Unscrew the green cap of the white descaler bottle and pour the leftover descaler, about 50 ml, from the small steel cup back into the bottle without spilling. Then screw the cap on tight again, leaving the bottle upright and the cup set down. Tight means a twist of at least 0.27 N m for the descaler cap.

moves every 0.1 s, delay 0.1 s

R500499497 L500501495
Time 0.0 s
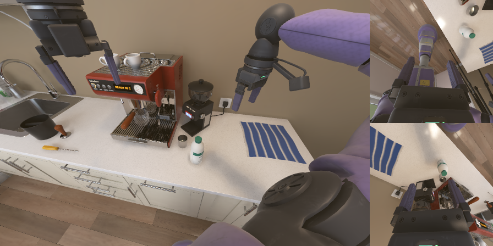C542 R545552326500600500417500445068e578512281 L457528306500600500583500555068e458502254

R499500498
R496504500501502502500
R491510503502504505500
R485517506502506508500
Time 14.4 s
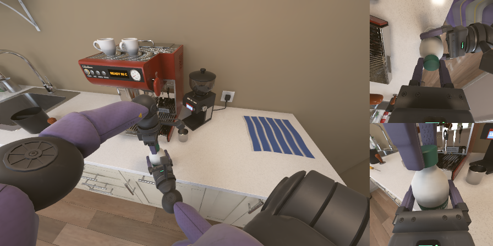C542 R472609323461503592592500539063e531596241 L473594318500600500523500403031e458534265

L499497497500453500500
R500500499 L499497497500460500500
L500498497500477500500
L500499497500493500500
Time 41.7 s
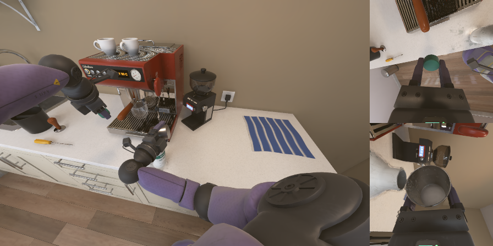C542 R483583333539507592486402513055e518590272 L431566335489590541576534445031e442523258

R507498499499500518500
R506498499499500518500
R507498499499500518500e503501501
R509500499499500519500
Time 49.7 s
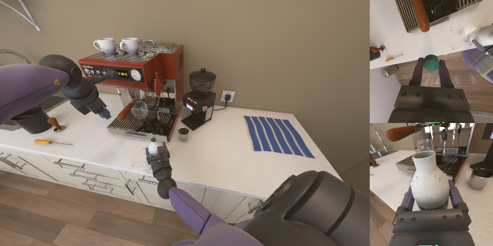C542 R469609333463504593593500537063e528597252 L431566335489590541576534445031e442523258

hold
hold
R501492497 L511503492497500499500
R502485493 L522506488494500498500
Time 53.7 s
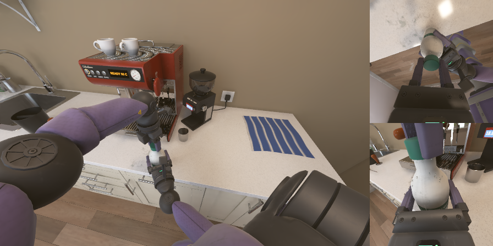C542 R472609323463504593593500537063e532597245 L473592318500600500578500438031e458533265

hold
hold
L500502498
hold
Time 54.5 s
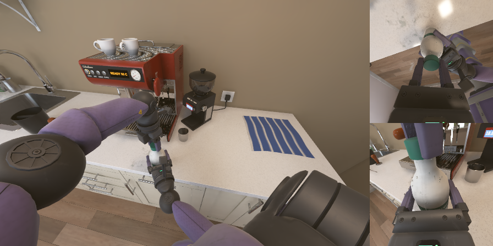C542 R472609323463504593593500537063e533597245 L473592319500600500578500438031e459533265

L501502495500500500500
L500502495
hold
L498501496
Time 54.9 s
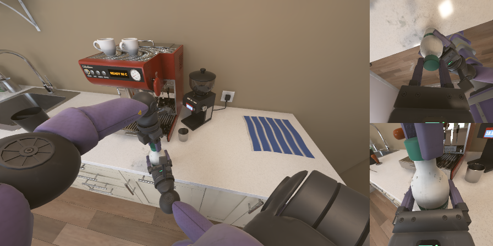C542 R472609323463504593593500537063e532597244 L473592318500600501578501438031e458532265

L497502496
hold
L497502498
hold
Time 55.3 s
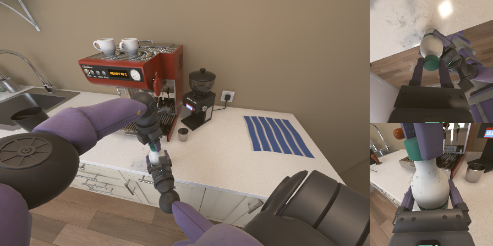C542 R471609323463504593593500537063e532597245 L473592318500600500578500437031e458533265

L497502498
L497502499
L498502500
L499502499
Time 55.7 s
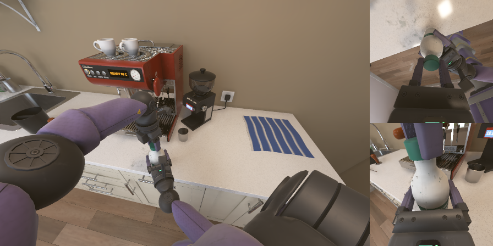C542 R471609324463504593593500537063e532597245 L473592319500600500578500437031e459534265

L500502498
L501501498
L501501497
hold
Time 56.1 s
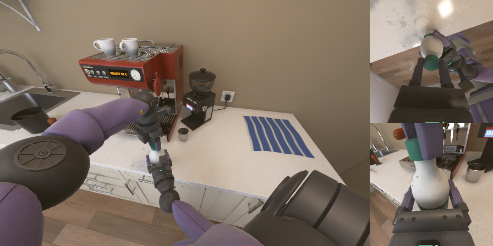C542 R471609323463504593593501537063e532597245 L473593319500600500578500438031e460534265

L500500497
L500501497
hold
L500501497
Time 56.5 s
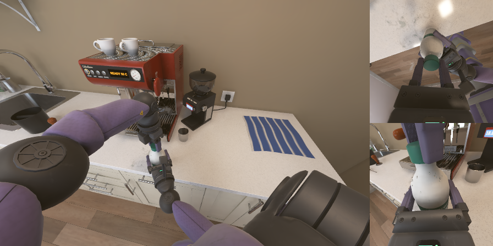C542 R472609323463504593593500537063e532597244 L473593319500600500578500438031e460534265

hold
L499501497
L499502497
hold
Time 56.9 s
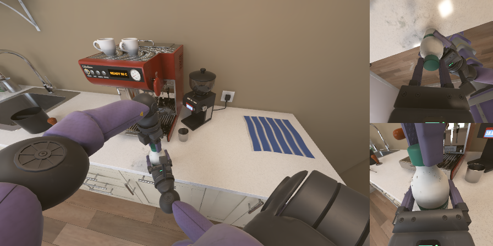C542 R472609323463504593593500537063e532597244 L473594319500600500578500438031e459535265

L500501497
L500501497
L500502497500500500500
L499503498
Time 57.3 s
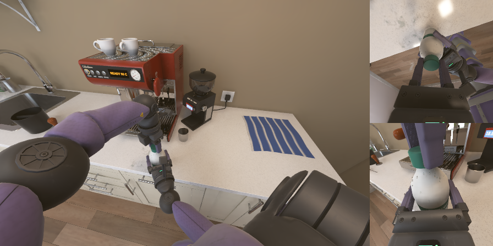C542 R472609323463504593593500537063e532597245 L473594318500600499578500438031e460535265

L500503497
hold
L500503497499500500500
L500502497
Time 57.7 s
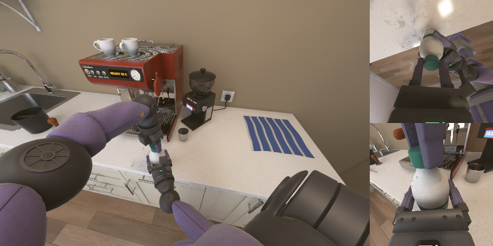C542 R471609324463504593593500537063e532597245 L473594319500600499578500438031e460536265

L500502496500500500500
R500499499 L500499497
hold
L500499497
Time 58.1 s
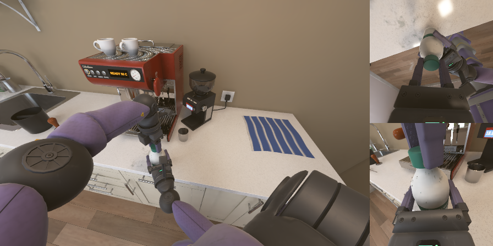C542 R472609323463504593593500537063e532597245 L473594319500600499578500438031e461536265

R500499498
hold
L500499497500502500500
R500499498500498500500 L500499497500508500500
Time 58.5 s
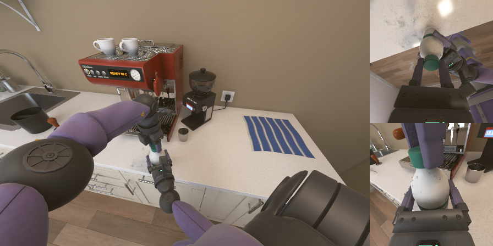C542 R472609323463504593593500537063e532597244 L473594319499600499577500437031e461536265

R499499498500496500500 L500500496500518500500
R499499498501496500500 L499500496500531499500
R499499498501495500500 L499500497500541499500
R499499498500495500500 L499500497500547499500
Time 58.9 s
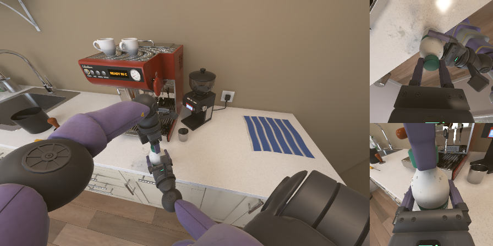C542 R471609323457504590590500543063e535597246 L473594319500600499543499410031e460536265

R499499498500494500500 L500500497500550500500
R499499497500494500500 L500500496500551500500
R499499497500493500500 L500500496500552499500
R498499498501493500500 L499500497500552499500
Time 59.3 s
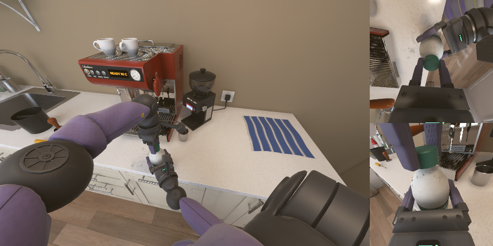C542 R471609323449504586586501551063e538597247 L473594318500600499466499406031e460537265

R498499498501493500500 L499500497500551500500
R499499498500492500500 L500500497500551499500
R499499497500492499500 L500500497499552499500
R499499498501492500500 L500500496500552500500
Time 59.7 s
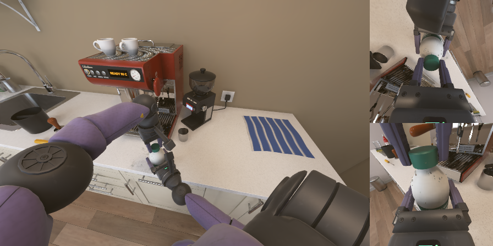C542 R470609323439505579579501561063e542596250 L473595319500600498409499458031e460538265

R498499497501492500500 L499500496500552500500
R498499498501492499500 L499500497500552499500
R499499497501491499500 L500500496500551500500
R499499497501491500500 L500500496500551500500
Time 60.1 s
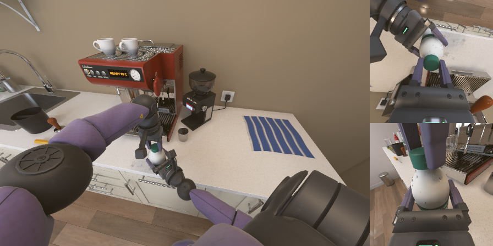C542 R470609322429504571571501571063e548595256 L473595319500600499406500535031e459538265

R498499497501492500500 L499500496499552500500
R499499497501492499500 L499500497500552500500
R499499497501492499500 L500500496500552500500
R499499497501492499500 L499500496500552500500
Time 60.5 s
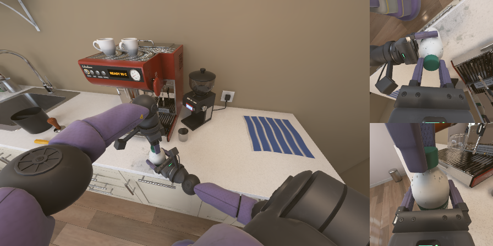C542 R469609322421503561562501579063e553591265 L473595318500600499460501592031e458539265

R499499497501493499500 L499500496500551500500
R499499497501493499500 L499500497500551500500
R499499497501493499500 L499500497500552500500
R499499497501493499500 L500500497500552500500
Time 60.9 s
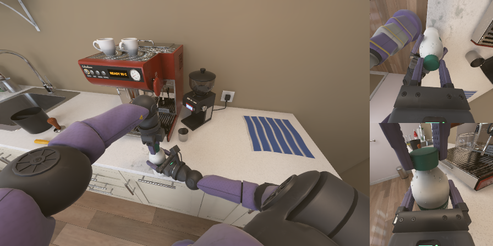C542 R469609321415503552552501585063e557587274 L473595318500600499538501593031e458539265

R499499497501494499500 L500500497500551500500
R499499497501495499500 L499500496500551500500
R499499497501495499500 L499500496500550500500
R499499497500496499500 L499500496500543500500
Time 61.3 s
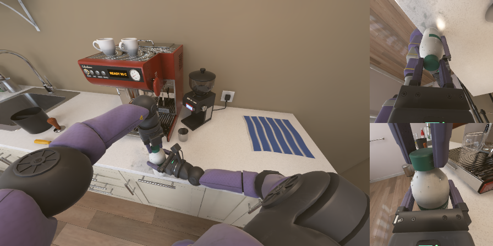C542 R469609321411504545545500589063e558583280 L473595318500600499592501539031e458540265

R500499497500496499500 L500500496500534500500
L500500496500524500500
L499499496500516500500
L499499496500509500500
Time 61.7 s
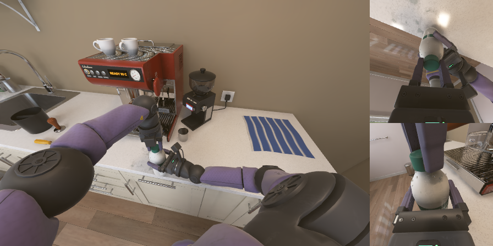C542 R469609321410504543543500590063e558582281 L473595318500600499600500503031e458540265

hold
hold
hold
L499499496500502501520
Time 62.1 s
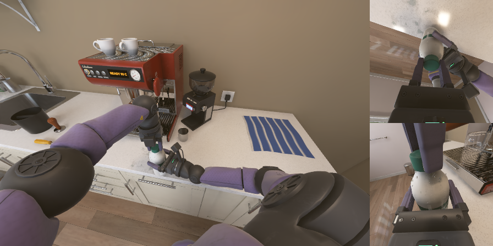C542 R469609321410504544544500590063e558582281 L473595319500600499600500502031e458540265

hold
hold
L499499497500502500500
L500499496
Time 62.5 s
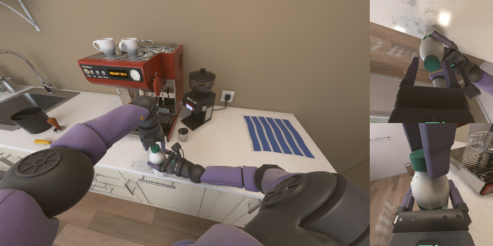C542 R469609320409504542542500591063e558581282 L473595319499600499600501500051e459540265

hold
L500496496500500500517
L499486496
L498476494500499500500
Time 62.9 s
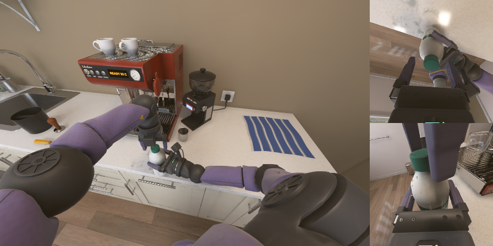C542 R469609320409504542542500591063e558581282 L473593318499600499600501500068e458538265

L493468485500495500500
R500497499 L488464476500490500500
R503490500500502500500 L484467469500486500500e463472485
R508485503501505500500 L484473468500485499500e467476483
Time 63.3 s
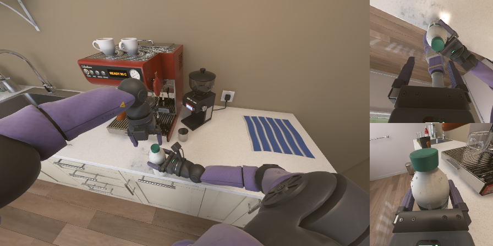C542 R469608321410504543543500590063e559581281 L469578310499600499599501513068e443527260

R520489509501510500500 L488481474500489499500
R531495515500516501500 L492488483499493500500
R537498519500518501500 L497494492499496500500
R538499520500519500500
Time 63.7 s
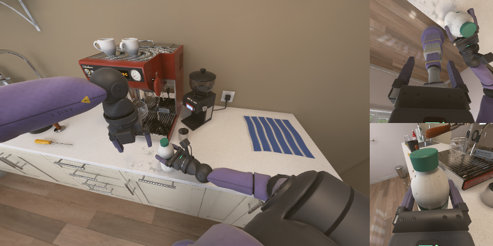C542 R482605328420504560560500580063e565583273 L465573303500600499597500525068e436522256

R537500519500519500500 L499500498
R536499518500519500500
R537498518500519500500
R538499517500519501500
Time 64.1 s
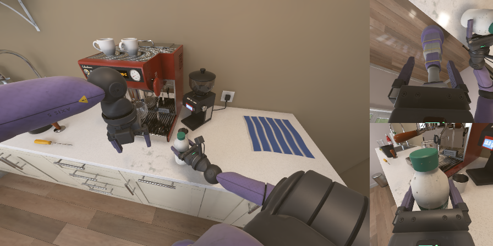C542 R498605336440505580580500560063e568584264 L465573303500600499597500525068e436522255

R538500517501519501500
R535500517501518500500e499502497
R527502513500514500500
R518505507500510500500
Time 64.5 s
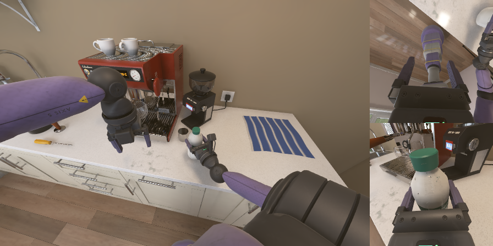C542 R513606344462504592593500538063e568584262 L465573303500600499597500525068e436522255

R509508502
R502509499500501501510
hold
R500500499
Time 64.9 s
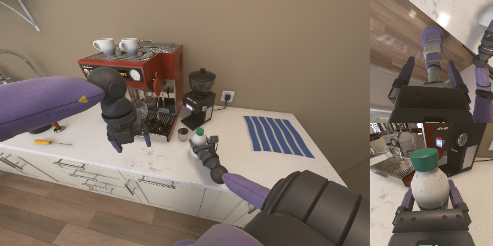C542 R515609344466504594594500534068e567585261 L465573303500600499597500525068e436522255

hold
R500499497
R503499489
R506499480
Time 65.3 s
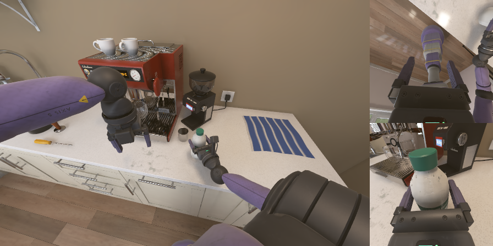C542 R516609343466504594594501534068e568585260 L465573303500600499597500525068e436522255

R508499473
R510498469
R510494469
R509487471
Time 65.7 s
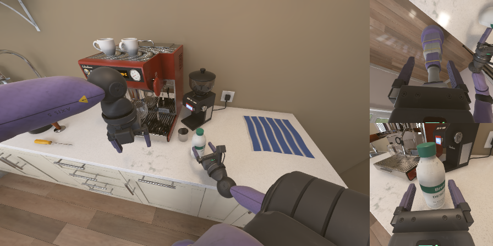C542 R520608330466504594594501534068e574581252 L465573303500600499597500525068e436522255

R507478475
R506473481e515483490
R504477486e512486495
R502484491
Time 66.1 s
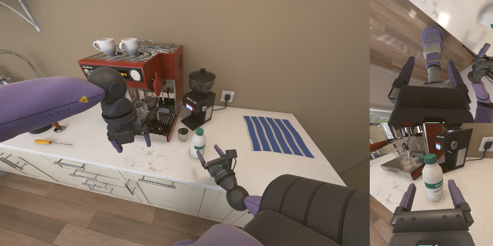C542 R523599322466504594594501534068e580574247 L464573304500600499597500525068e436522256

R501492495
R500497498
hold
hold
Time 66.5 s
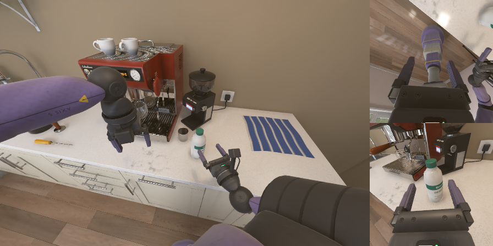C542 R523597321466504594594501534068e581573246 L465573304500600499597500525068e436522256

hold
hold
L500499497
L500499496
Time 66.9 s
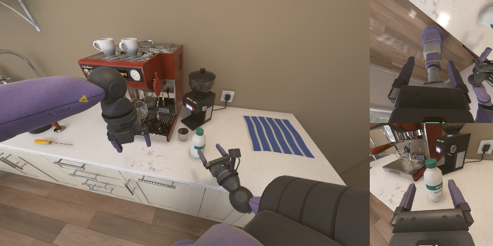C542 R523597321466504594594501534068e581573246 L465573303500600499597500525068e436522255

hold
hold
L499499498
R500499498
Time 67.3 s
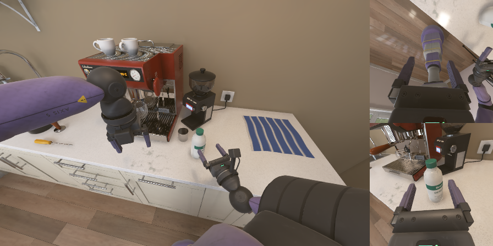C542 R523597321466504594594501534068e581573246 L464573303500600499597500525068e435522255

hold
hold
hold
hold
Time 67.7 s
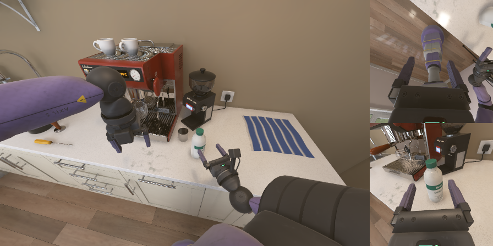C542 R523597321466504594594501534068e581573246 L464573303500600499597500525068e435522255

hold
hold
hold
hold
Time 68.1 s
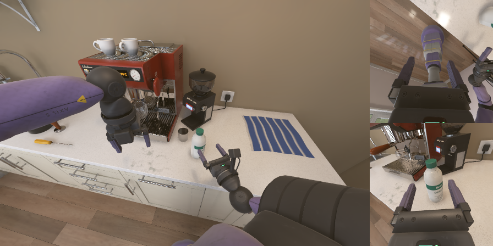C542 R523597321466504594594501534068e581573246 L464573303500600499597500525068e435522255

hold
hold
hold
hold
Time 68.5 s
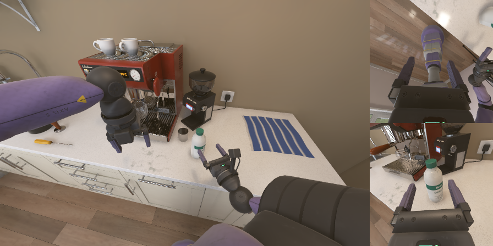C542 R523597321466504594594501534068e581573246 L464573303500600499597500525068e435522255

done
